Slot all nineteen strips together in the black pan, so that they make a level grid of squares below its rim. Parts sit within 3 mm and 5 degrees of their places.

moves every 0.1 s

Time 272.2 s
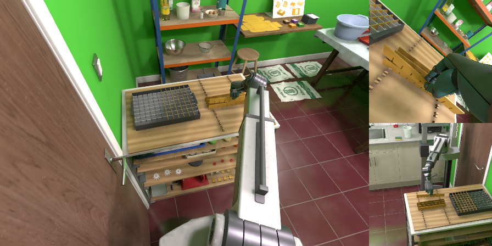C550 R568667443498600507478493597000t515541622i523555621m507553623r492528564l483531557e572619389 E490550

R460493500500515499500
R451498501500518499500
R449499501499519499500
R449500501499520500500
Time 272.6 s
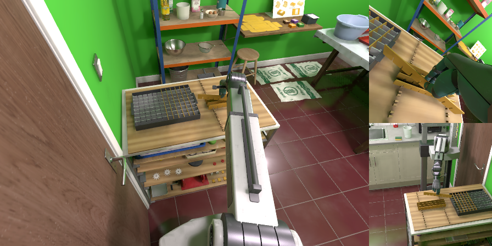C550 R550665443501600506502494600000t515541622i523555621m507553623r492528564l483531556e550617387 E490550

R449500501500520500500
R450500501500520500500
R450500501499520500500
R450500501499519500500
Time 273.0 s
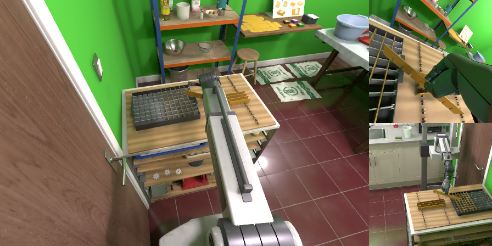C550 R529665442503600505530495595000t515541622i523555621m507553623r492528564l483531556e525617388 E490550

R450500501499519500500
R450500501499520500500
R450500501499520500500
R450500501499519501500t500514494m499492496
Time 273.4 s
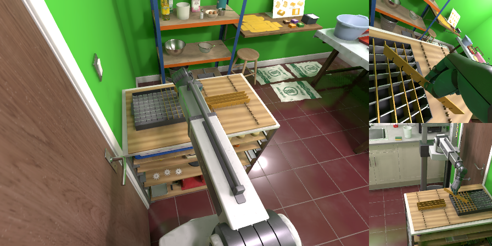C550 R508665442504600503556495583000t515541622i523555621m507553623r492528564l483531556e501617392 E490550

R451500501499519501500
R451500501499520500500
R450500501499520500500
R450501501499519501500
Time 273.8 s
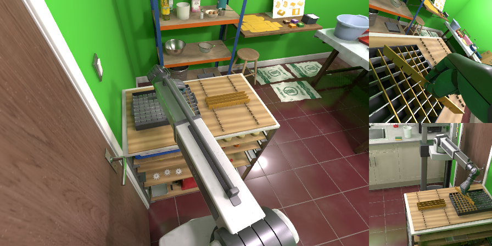C550 R487665442505600501577496564000t515541622i523555621m507553623r492528564l483531556e476617398 E490550

R451501501499519501500
R453500501499518500500
R458501501499517500500
R471507501499512501500
